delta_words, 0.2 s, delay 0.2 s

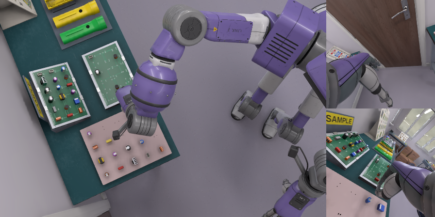R -100 1196 267, -1 100 4, -41 -4 91, 6, tips 15 31 124, 15 61 125, 7 44 65, -10 42 58. L 326 1027 -41, 0 100 0, 53 0 85, 96, tips 15 12 123, 21 -106 124, 4 -106 125, -13 -107 122. Base. Camera 2048, 2 98 21, 100 -2 0

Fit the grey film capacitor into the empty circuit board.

R left 71 down 6 away 53 tipaway 0 close 6t501507498i501494498m500500499r500500500 L right 0
